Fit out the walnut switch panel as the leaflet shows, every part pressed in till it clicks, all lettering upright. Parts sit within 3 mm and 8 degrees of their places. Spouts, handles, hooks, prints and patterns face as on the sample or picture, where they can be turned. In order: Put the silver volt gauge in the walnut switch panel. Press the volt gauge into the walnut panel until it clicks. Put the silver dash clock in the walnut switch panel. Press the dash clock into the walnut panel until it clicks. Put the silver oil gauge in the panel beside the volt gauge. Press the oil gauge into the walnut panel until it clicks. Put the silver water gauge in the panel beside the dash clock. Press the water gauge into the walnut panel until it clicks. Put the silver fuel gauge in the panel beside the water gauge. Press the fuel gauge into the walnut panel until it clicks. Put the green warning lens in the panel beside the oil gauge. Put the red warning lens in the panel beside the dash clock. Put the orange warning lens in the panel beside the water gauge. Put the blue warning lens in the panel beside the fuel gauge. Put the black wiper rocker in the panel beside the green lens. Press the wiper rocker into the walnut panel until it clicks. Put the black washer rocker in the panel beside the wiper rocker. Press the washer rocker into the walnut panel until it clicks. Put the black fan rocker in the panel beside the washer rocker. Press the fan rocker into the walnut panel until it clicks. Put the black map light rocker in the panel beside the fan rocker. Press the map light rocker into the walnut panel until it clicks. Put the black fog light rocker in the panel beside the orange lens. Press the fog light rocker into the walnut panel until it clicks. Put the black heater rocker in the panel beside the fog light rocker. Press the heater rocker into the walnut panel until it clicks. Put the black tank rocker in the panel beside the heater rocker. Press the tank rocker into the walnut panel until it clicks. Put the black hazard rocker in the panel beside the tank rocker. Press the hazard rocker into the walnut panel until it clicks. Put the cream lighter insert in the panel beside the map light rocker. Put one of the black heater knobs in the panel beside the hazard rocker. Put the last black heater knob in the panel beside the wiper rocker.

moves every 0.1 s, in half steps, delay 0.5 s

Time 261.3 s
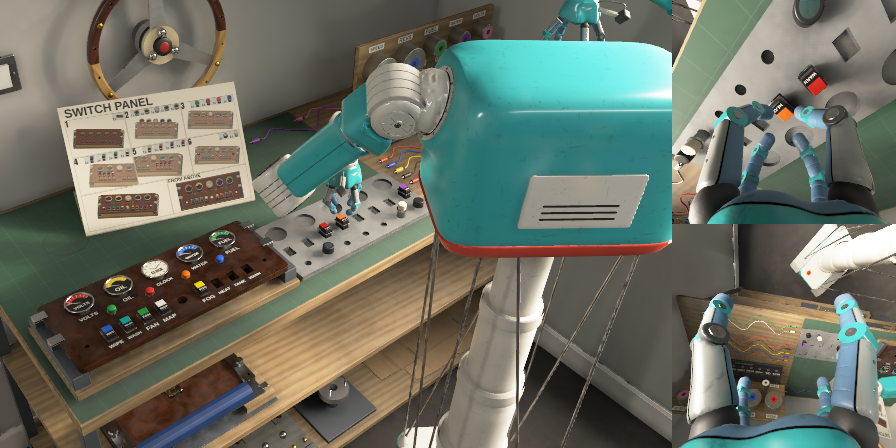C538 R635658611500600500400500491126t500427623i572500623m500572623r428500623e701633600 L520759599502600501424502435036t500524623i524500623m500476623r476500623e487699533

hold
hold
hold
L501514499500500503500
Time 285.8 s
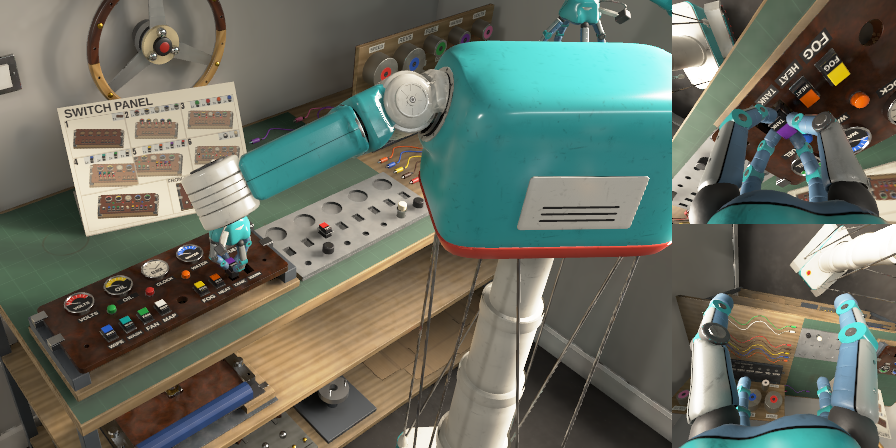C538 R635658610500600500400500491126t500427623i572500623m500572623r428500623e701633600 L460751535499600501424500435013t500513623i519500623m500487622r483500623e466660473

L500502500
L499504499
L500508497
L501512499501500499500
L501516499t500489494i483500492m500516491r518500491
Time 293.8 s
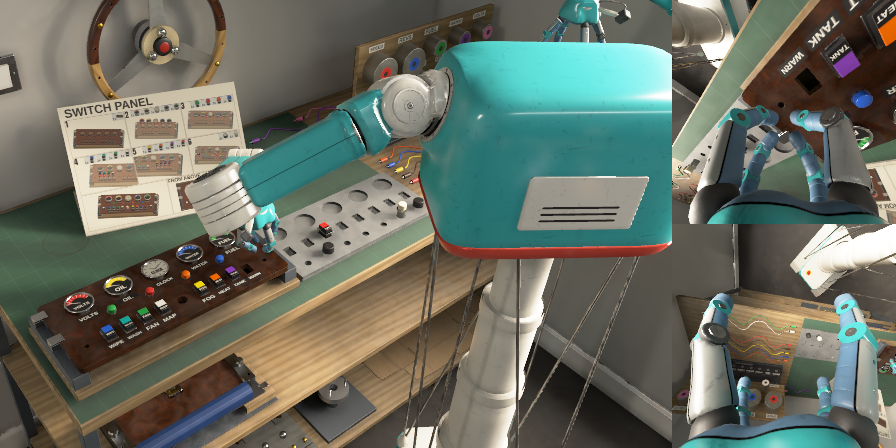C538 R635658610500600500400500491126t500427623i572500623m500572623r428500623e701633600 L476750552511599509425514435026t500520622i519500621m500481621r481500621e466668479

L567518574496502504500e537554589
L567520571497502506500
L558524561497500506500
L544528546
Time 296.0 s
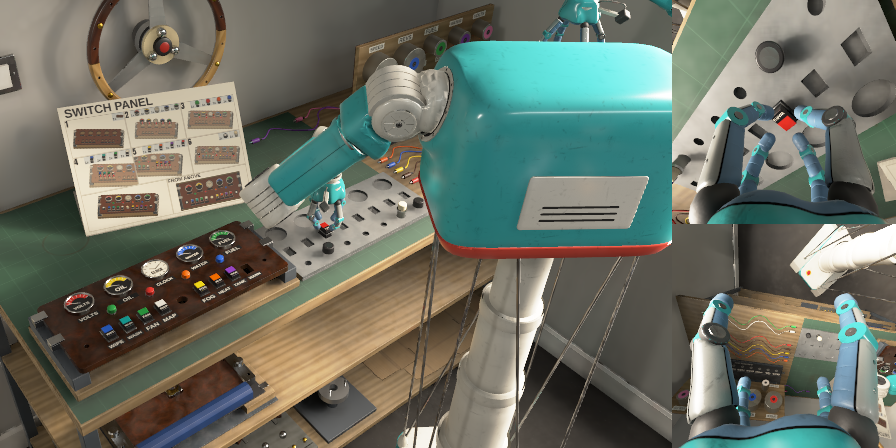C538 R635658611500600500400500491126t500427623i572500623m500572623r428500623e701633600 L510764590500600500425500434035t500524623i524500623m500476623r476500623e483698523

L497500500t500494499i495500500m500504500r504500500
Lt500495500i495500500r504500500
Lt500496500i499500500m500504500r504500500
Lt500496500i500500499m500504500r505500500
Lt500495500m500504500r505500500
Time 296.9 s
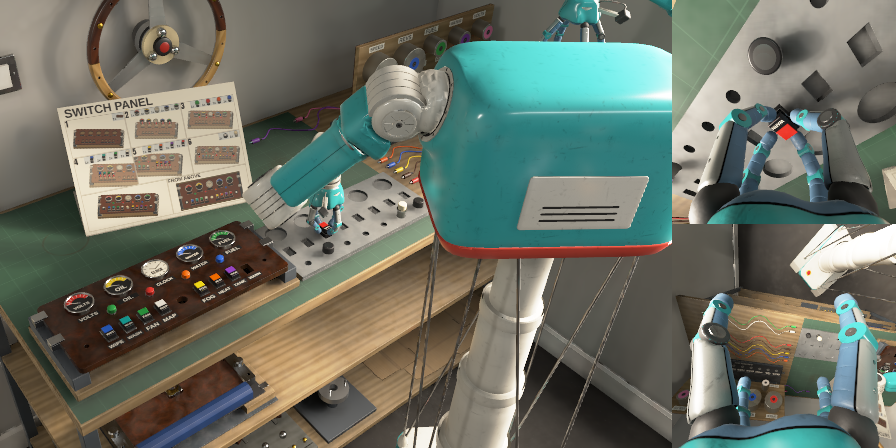C538 R635658610500600500400500491126t500427623i572500623m500572623r428500623e701633600 L509767590500600500425500434025t500518623i521500624m500480623r480500623e484699524

L500490497t500493497i491500496m500509496r511500496
L500478497t500487493i483500492m500516491r518500491
L499462496t500485492i479500490m500520488r521500489
L495446491t500490495i486500494m500513493r514500494
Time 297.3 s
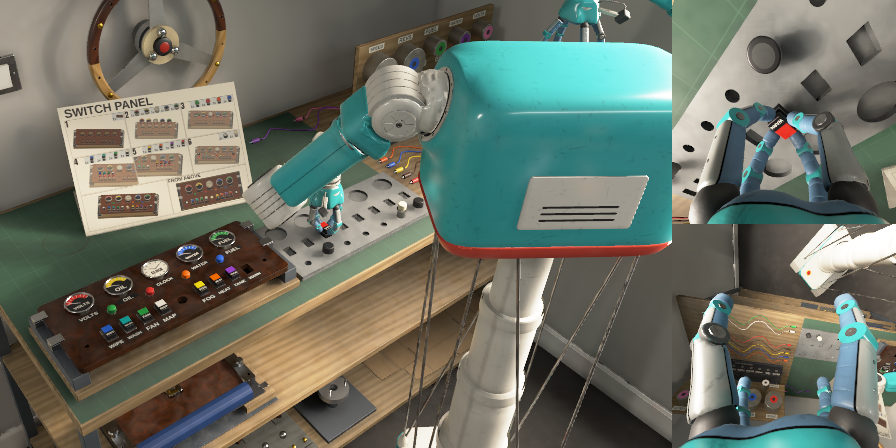C538 R635658611500600500400500491126t500427623i572500623m500572623r428500623e701633600 L509767591500600500425500434016t500514623i522500623m500484623r481500623e484699524

L479436475
L463434458
L451446442r514500493
L442462433
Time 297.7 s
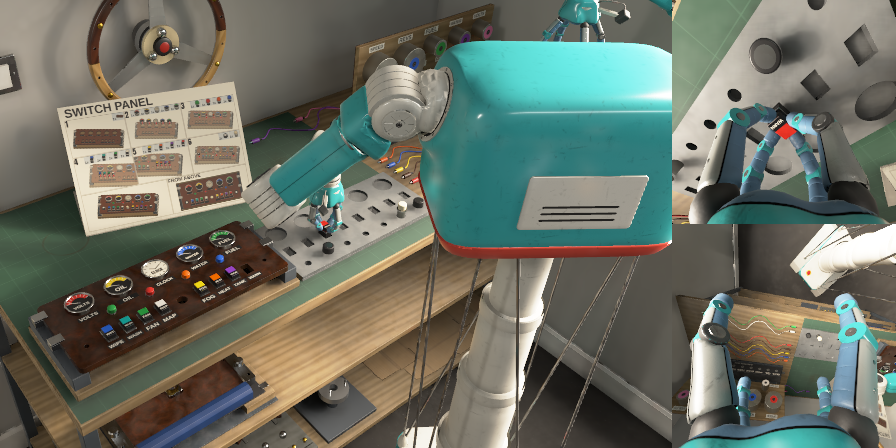C538 R635658611500600500400500491126t500427623i572500623m500572623r428500623e701633600 L509765590500600500425500434014t500513623i520500622m500486623r483500622e483698524

L438476429e465456423
L438482429500500497500e471454420
L438486426
L438492426
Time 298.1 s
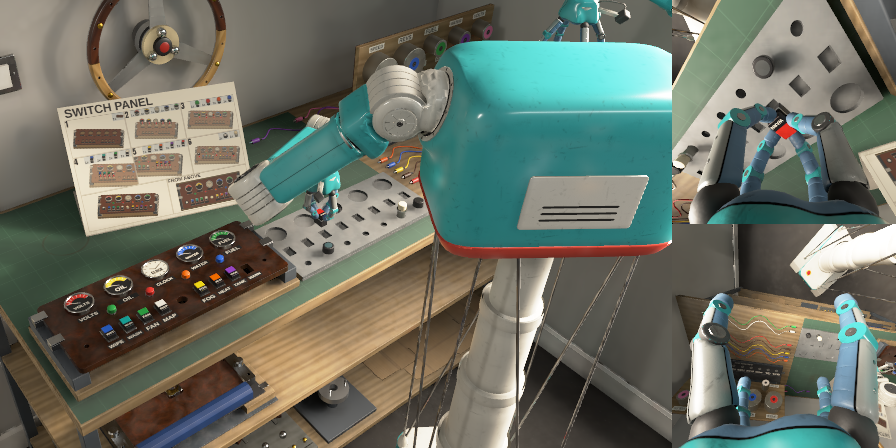C538 R635658611500600500400500491126t500427623i572500623m500572623r428500623e701633600 L505753586500600500425500434013t500513623i520500622m500486622r483500623e476693518

L437496428
L437498428
L437502428499500499500
L440506430
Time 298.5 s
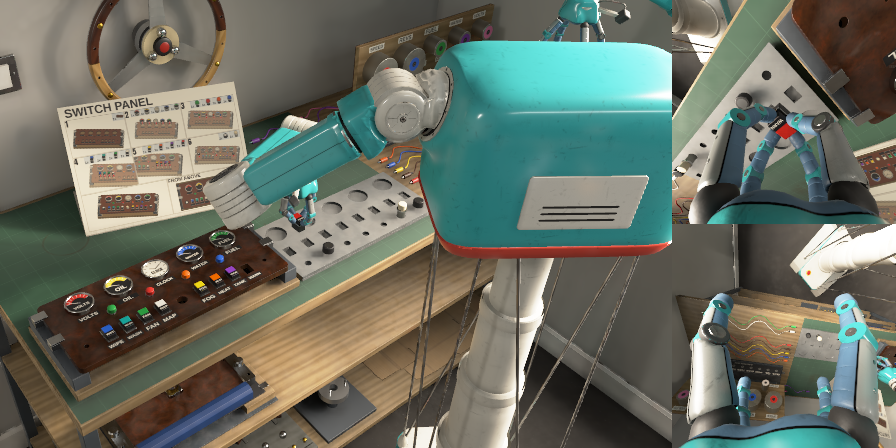C538 R635658611500600500400500491126t500427623i572500623m500572623r428500623e701633600 L491747570501600500425501434013t500513623i520500622m500486622r483500623e468683502

L452516444e510480455
L467522462e511498471
L485518481
L496508496500500500500
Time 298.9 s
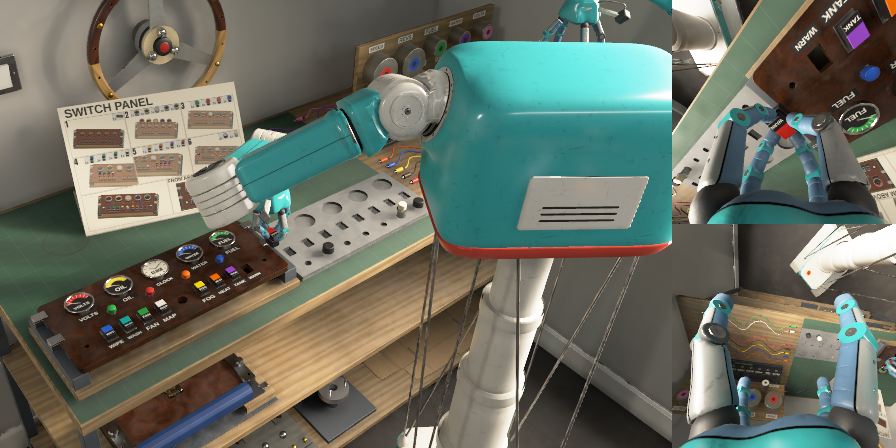C538 R635658610500600500400500491126t500427623i572500623m500572623r428500623e701633600 L478746554501600501425501434013t500513623i520500622m500486622r483500623e464670486

L500502500
hold
hold
L501498499501502501500
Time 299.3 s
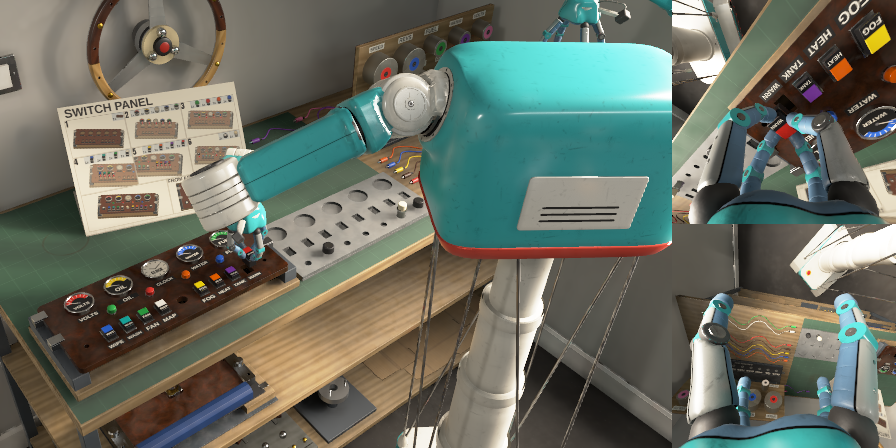C538 R635658610500600500400500491126t500427623i572500623m500572623r428500623e701633600 L467749542502600500425502434013t500513623i520500622m500486622r483500623e466664477

L503500500501502504500
L503504500501502504500
L501508499
L500512497
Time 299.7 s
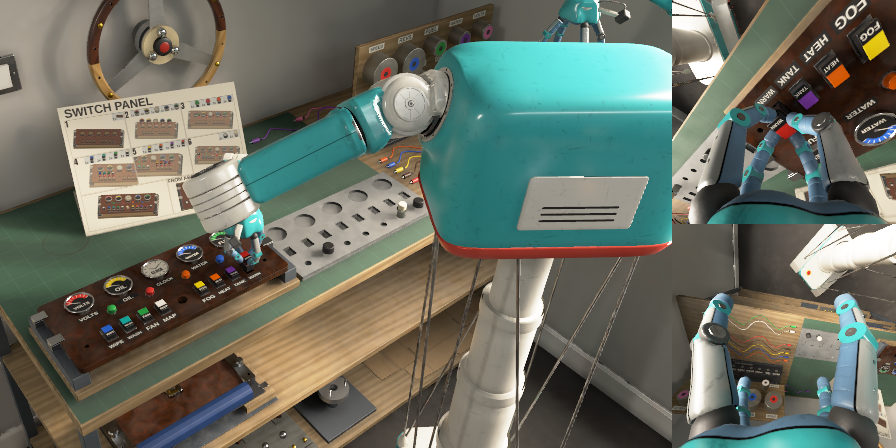C538 R635658610500600500400500491126t500427623i572500623m500572623r428500623e701633600 L466751542502600500425502434013t500513623i520500622m500486622r483500623e466665477

L500512500
L500508500
L500504500
L500502500
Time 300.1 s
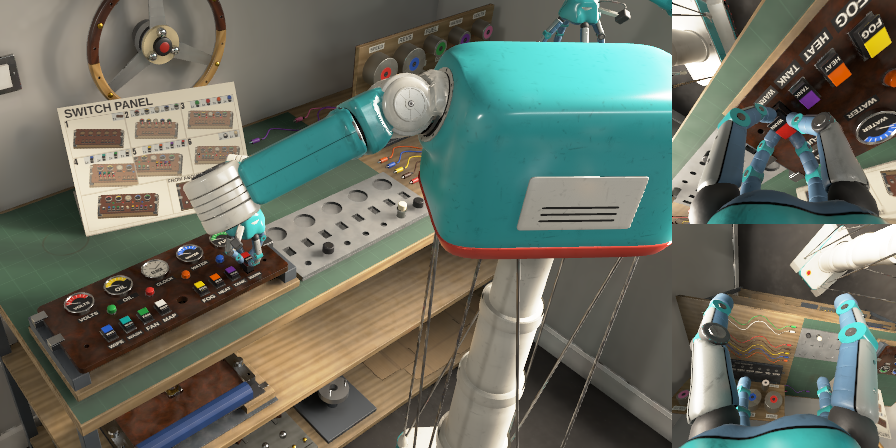C538 R635658610500600500400500491126t500427623i572500623m500572623r428500623e701633600 L467752542500600501424501435013t500513623i520500622m500486622r483500623e466665476

Li486501494m501513493r514501493
Li486501494m501513493r514501493
Li486501494m501513493r514501493
Lt500493496i490501496m501510495r511501495
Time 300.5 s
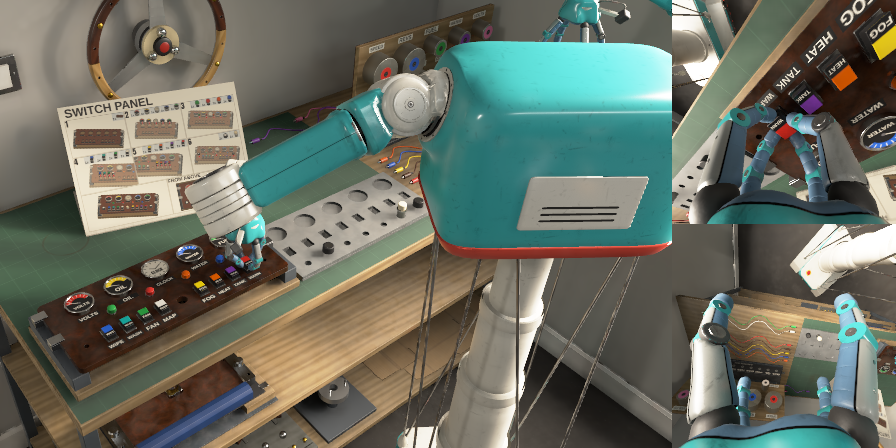C538 R635658610500600500400500491126t500427623i572500623m500572623r428500623e701633600 L467755542500600501424500435013t500513623i520500622m500486622r483500623e467667477

Lt500497499i496500499m500503499r504500499
L500496500t500501500i501500500m500499500r499500500
Lt500502500i502500500m500498500r498500500
Lt500503500i503500500m500497500r497500500
Lt500504500i504500500m500496500r496500500
L500496497t500514500i512500500m500488500r488500500
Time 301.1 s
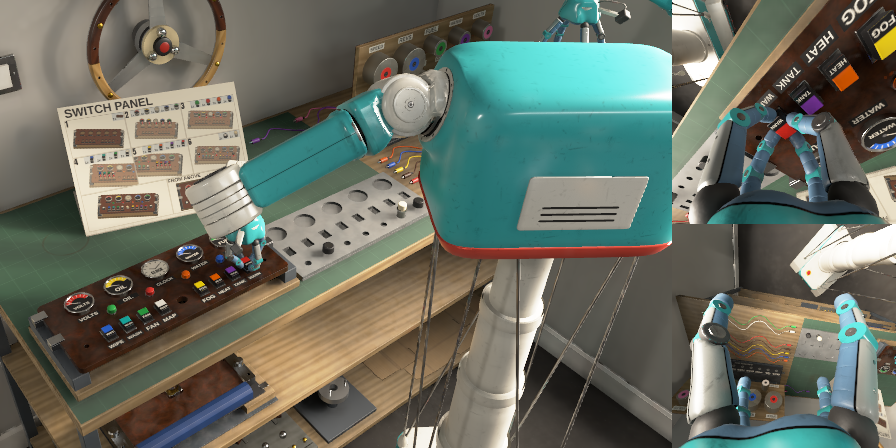C538 R635658610500600500400500491126t500427623i572500623m500572623r428500623e701633600 L467755542500600501424500435014t500513623i520500622m500486623r483500623e467667477

L501488499t500515500i512500500m500486500
L504480502i507500500r491500500
L508478506504500496500i501500500
L514482512507500490500i498500500
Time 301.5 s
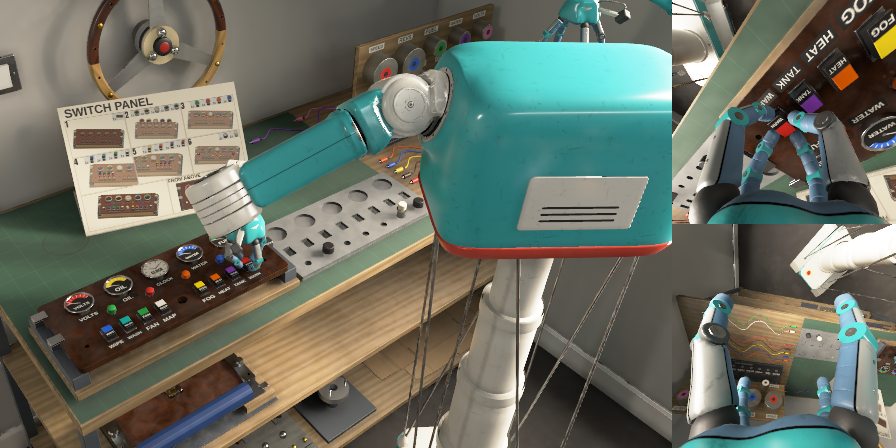C538 R635658610500600500400500491126t500427623i572500623m500572623r428500623e701633600 L467755542500600501424501435019t500516623i523500623m500483623r481500623e467667477

L522494518512500486500
L526506522513500485500
L518514516509500489500
L508518506
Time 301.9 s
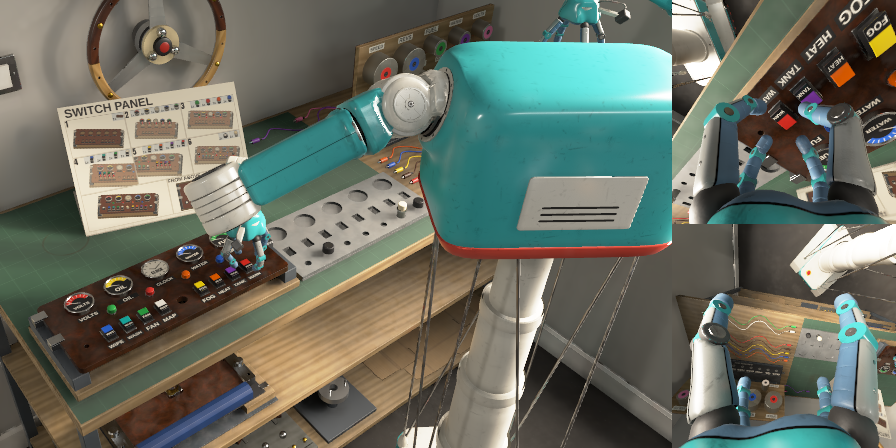C538 R635658610500600500400500491126t500427623i572500623m500572623r428500623e701633600 L467752542500600502424501435047t500531623i534500623m500470623r470500623e466666477

L504518502501500499500
L504524502
L504530502
L506534503503500494500t500502502
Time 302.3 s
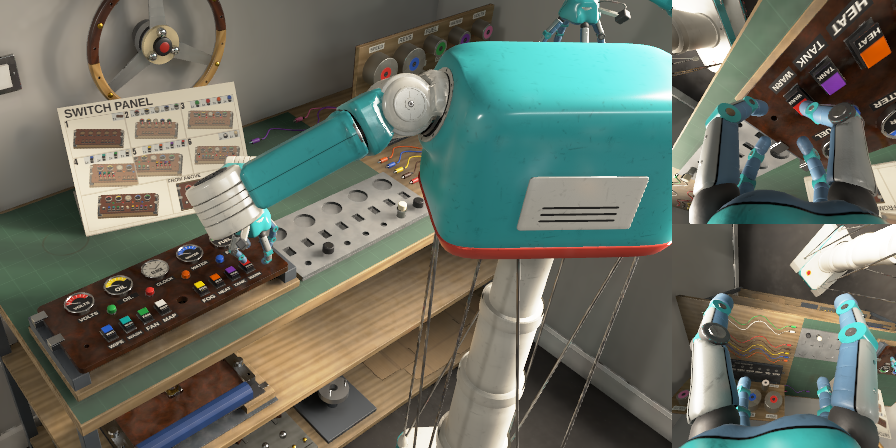C538 R635658610500600500400500491126t500427623i572500623m500572623r428500623e701633600 L472752546510599510424514436050t500531623i532500623m500469623r468500623e467667476

L497500503500500500500t500504503i502500500m500498500r498500500
Lt500506504
Lt500504503
Lt500503502
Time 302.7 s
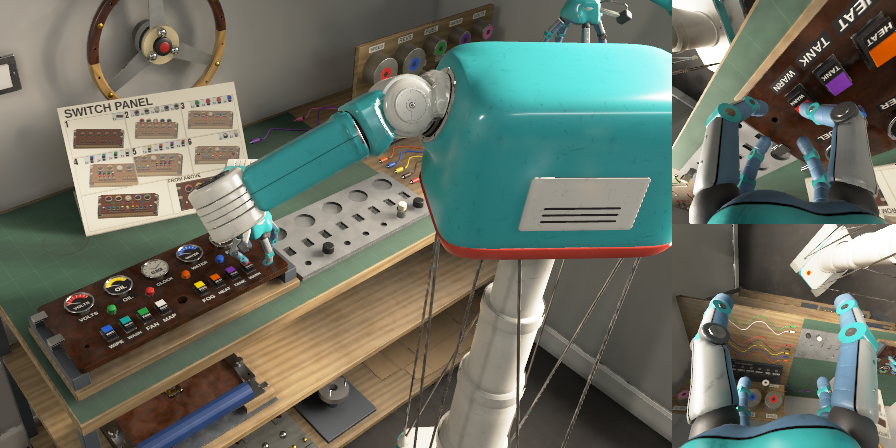C538 R635658610499600500400499491126t500427623i572500623m500572623r428500623e701633600 L472753546509599509424513436048t500530621i532500623m500469623r468500623e468669476

hold
Lt500503501
L500502500t500503501
L501500499
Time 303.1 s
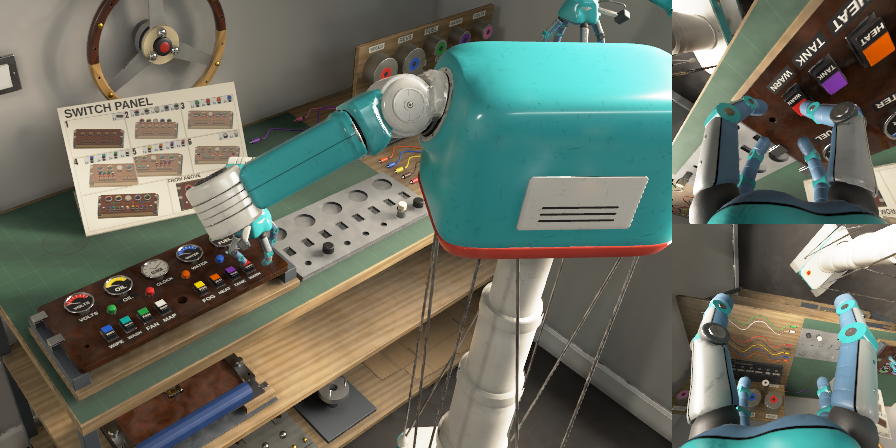C538 R634658611500600500400500491126t500427623i572500623m500572623r428500623e701633600 L471753547507599508424510436052t500532623i533500623m500467623r467500623e467668477

L500498497
Lt500498500i498500500m500502500r503500500
L503496497502500496500t500494499i490500500m500505500r505500500
L507492499503500494500t500493499r505500500
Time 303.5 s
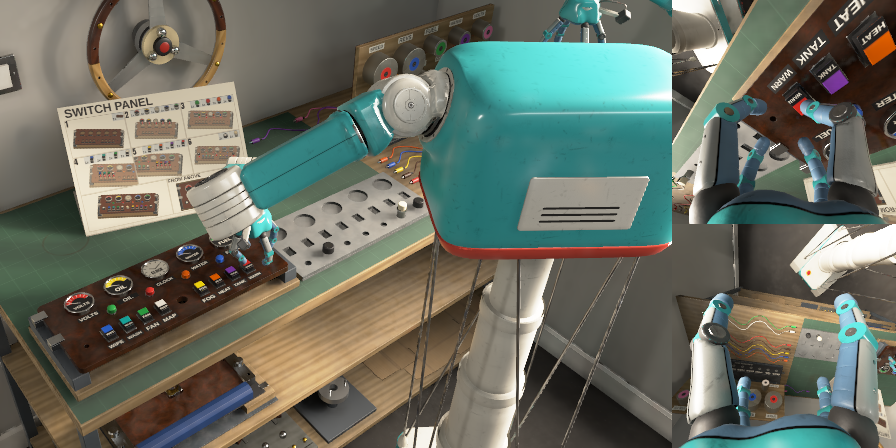C538 R635658610499600500400500491126t500427623i572500623m500572623r428500623e701633600 L472753547507599508424511436053t500533623i533500623m500467623r467500623e467668477

L518484510503498497500t500494499i495500500m500505500r505500500
L535476525500494500500t500495500i497500500m500505500r505500500
L555482541499488501500m500505500r505500500
L574494554497482500500t500496499i492500498m500507498r507500498
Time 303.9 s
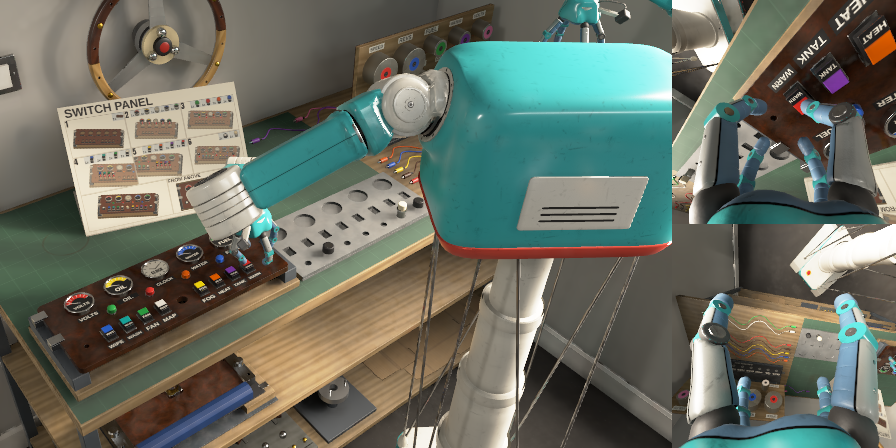C538 R635658610500600500400500491126t500427623i572500623m500572623r428500623e701633600 L472753547508599509424512436052t500533624i532500623m500468623r468500623e467668477

L582500563496478501500t500499500i499500500m500501500r502500500
L582502563496476501500m500500501e527578563
L582502563496476501500m500499501e536580567
L585504563497476503500
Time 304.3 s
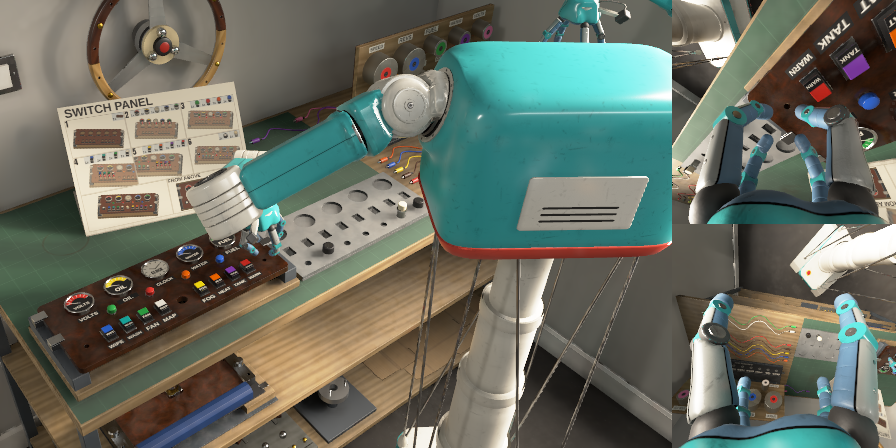C538 R635658610500600500400500491126t500427623i572500623m500572623r428500623e701633600 L477749551510599510427514433038t500525623i525500623m500474623r474500623e467668477

L585504563497476503500
L583504565496476501500
L582504563497478500500
L585504563497478500500
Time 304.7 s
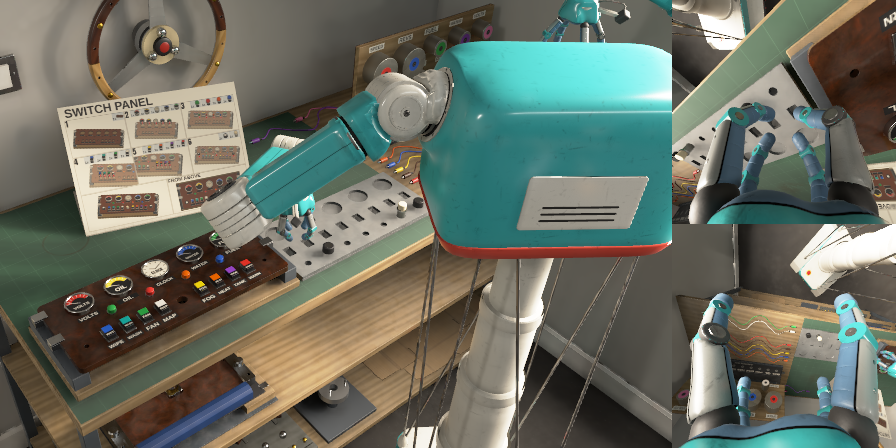C538 R635658611500600500400500491126t500427623i572500623m500572623r428500623e701633600 L495750564508599509439511422034t500523623i523500623m500476623r477500623e470682489

L583502562496476501500
L583502565496476501500
L583504565496478501500
L585504563497478500500
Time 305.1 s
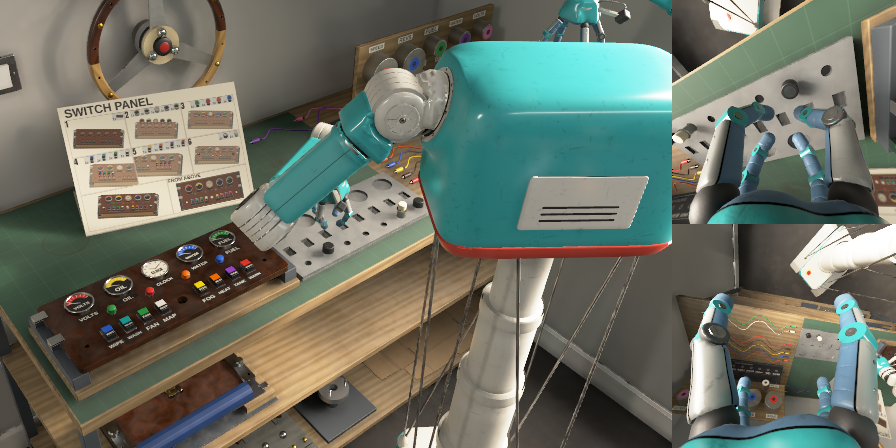C538 R635658611500600500400500491126t500427623i572500623m500572623r428500623e701633600 L514751579505600507454508412034t500524623i523500623m500476623r477500623e480697507

L582504563499476501500
L582504563497476503500
L572506553496480501500
L558510544497484500500
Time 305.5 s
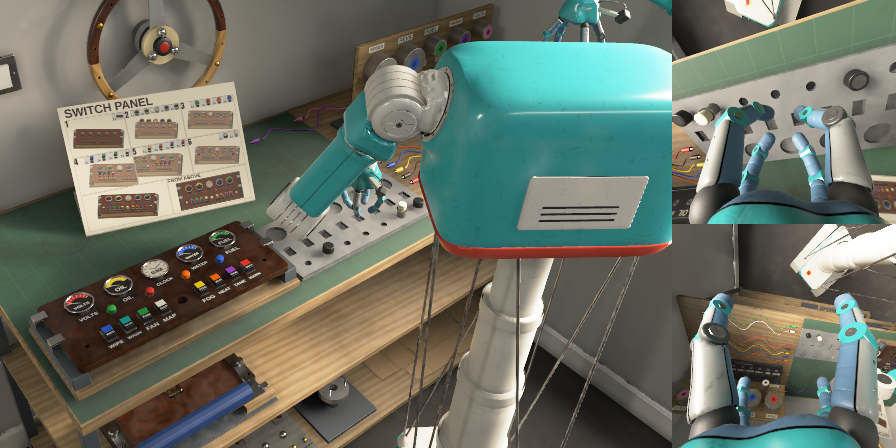C538 R635658611500600500400500491126t500427623i572500623m500572623r428500623e701633600 L533753593503600504470504405034t500524623i523500623m500476623r477500623e495706525

L535510525
L513504507
L500500500
hold
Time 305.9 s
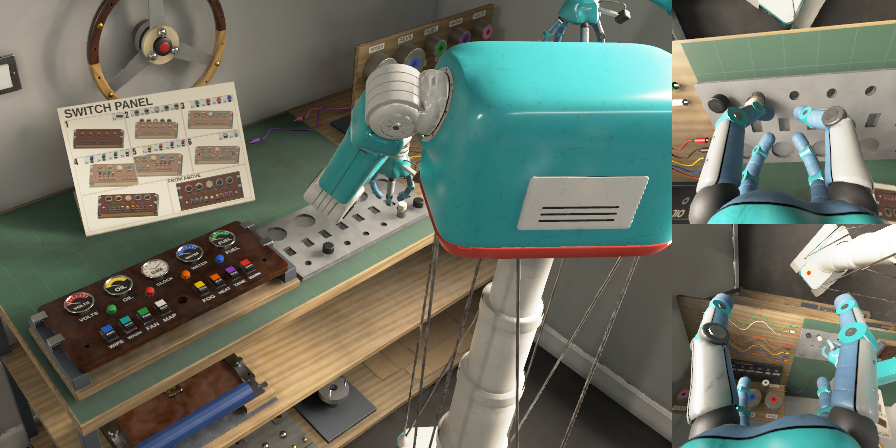C538 R635658611500600500400500491126t500427623i572500623m500572623r428500623e701633600 L551754607501600501487501401034t500524623i523500623m500476623r477500623e512708542

hold
L500498497500498500500
L500498497
hold
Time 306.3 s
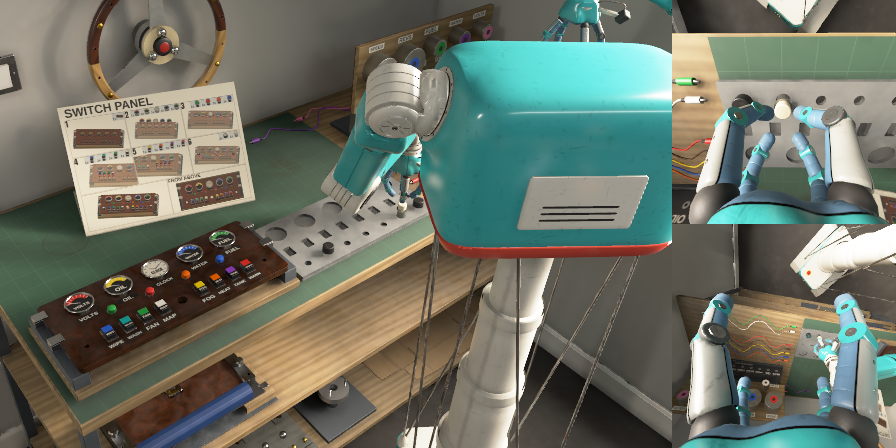C538 R635658611500600500400500491126t500427623i572500623m500572623r428500623e701633600 L557756612501600500492500400034t500524623i523500623m500476623r477500623e520707549

hold
L501510499
L504526499501500501500
L504532496
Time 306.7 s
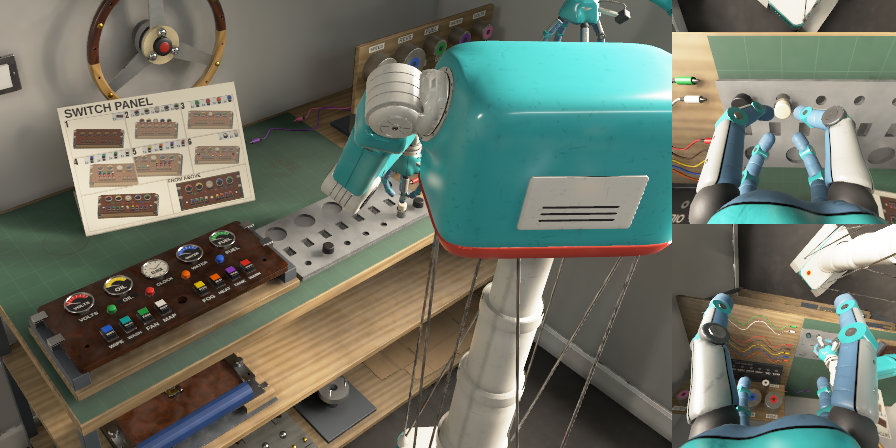C538 R635658611500600500400500491126t500427623i572500623m500572623r428500623e701633600 L557756612501600500493500400034t500524623i523500623m500476623r477500623e520707549

L503530497
L500520497
hold
hold
hold
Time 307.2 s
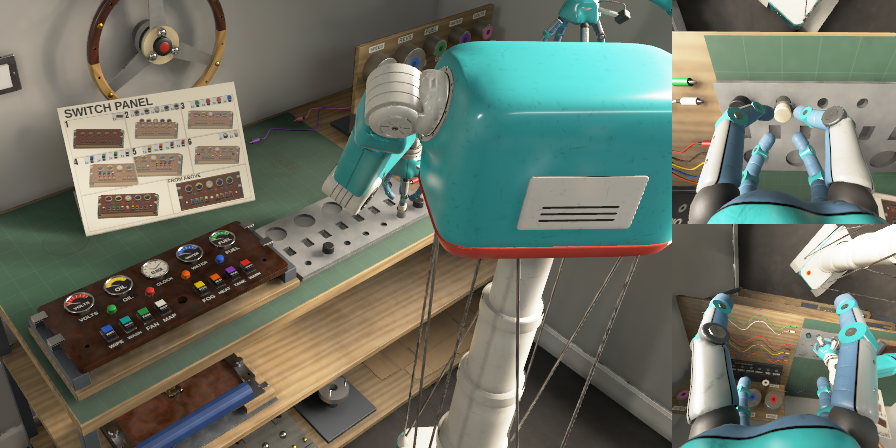C538 R635658611500600500400500491126t500427623i572500623m500572623r428500623e701633600 L557760612500600500493500400034t500524623i523500623m500476623r477500623e521707548

L501498499t500495500i496500500m500505500r505500500
hold
L501498499t500495500i495500500m500505500r505500500
Lt500495500i495500500m500505500r505500500
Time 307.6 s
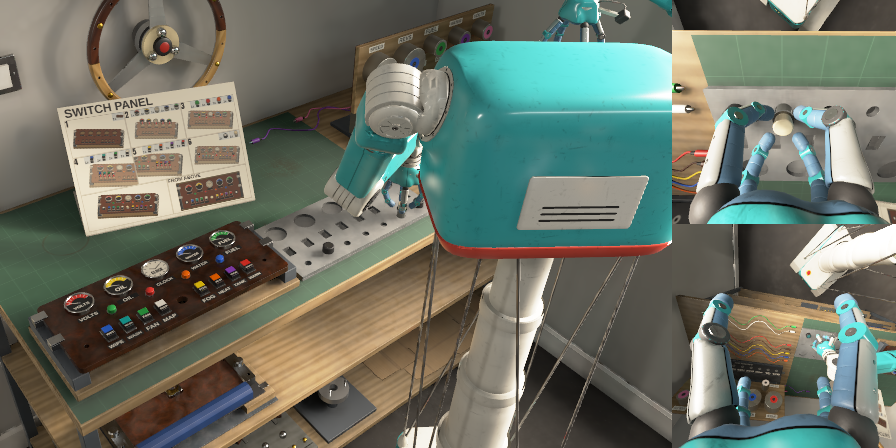C538 R635658611500600500400500491126t500427623i572500623m500572623r428500623e701633600 L557764612500600501493501400034t500524623i523500623m500476623r477500623e522708548

Lt500495500i495500500m500505500r505500500
Lt500495500i495500500m500506500r505500500
Lt500500499i499500500m500501500r506500500
L500496497t500496498i494500497m500507497r506500497
L500490497t500490495i486500493m500515492r514500492
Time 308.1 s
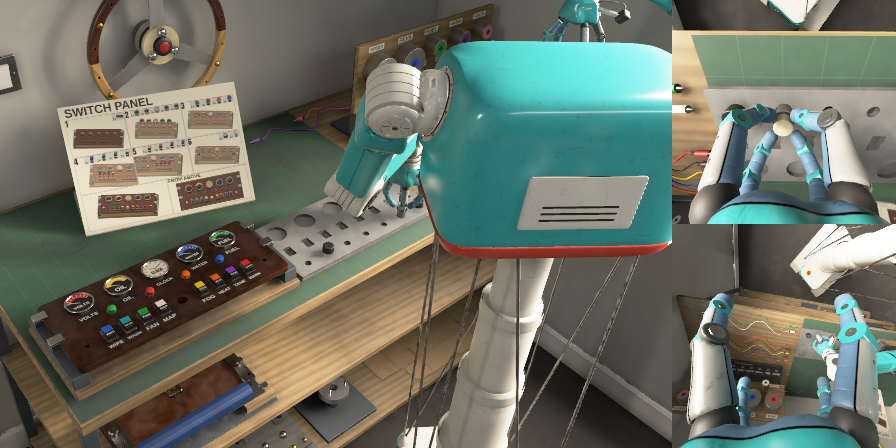C538 R635658611500600500400500491126t500427623i572500623m500572623r428500623e701633600 L558764612500600501493501400024t500518623i519500623m500481623r481500623e522708548

L497478497t500485492i479500488m500522487r520500487
L494460494t500485492i479500488r520500487
L486446488t500486492r520500488
L463446469
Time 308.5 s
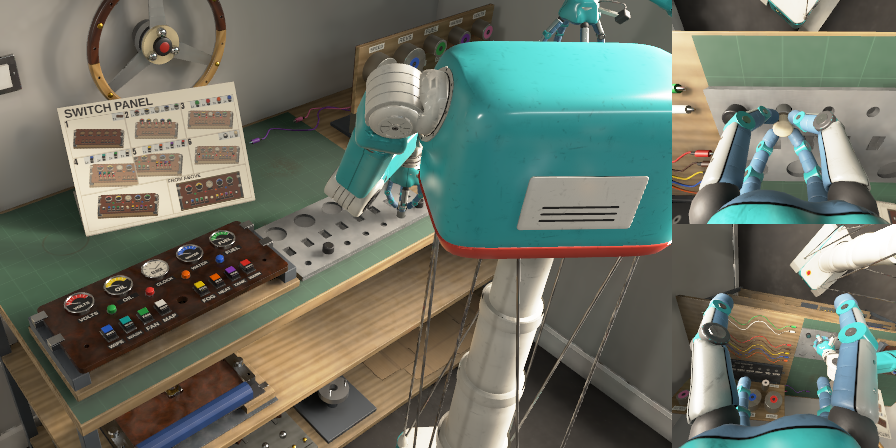C538 R635658611500600500400500491126t500427623i572500623m500572623r428500623e701633600 L558764612500600501493501400020t500516623i517500624m500483624r485500624e522708548

L438454449
L424468437
L420478436
L421484434
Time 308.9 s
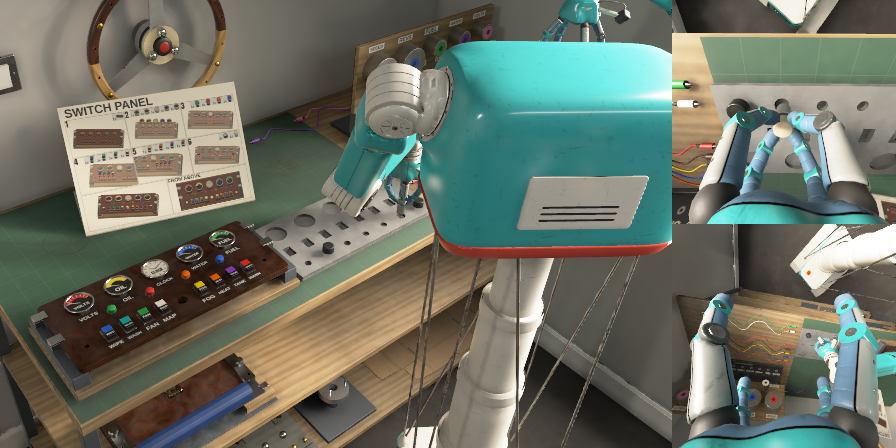C538 R635658611500600500400500491126t500427623i572500623m500572623r428500623e701633600 L557758611500600501493501400016t500514623i516500623m500485623r486500623e521708547

L423484436
L420484436
L420484436
L420486436
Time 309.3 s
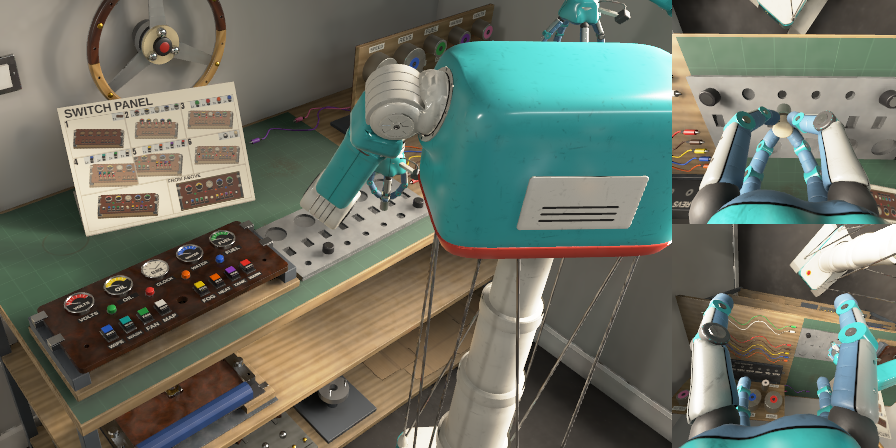C538 R634658611500600500400500491126t500427623i572500623m500572623r428500623e701633600 L543750600500600501493501400016t500514623i516500623m500485623r486500623e510709538

L420486436
L420484436500502500500
L421484437
L421486437
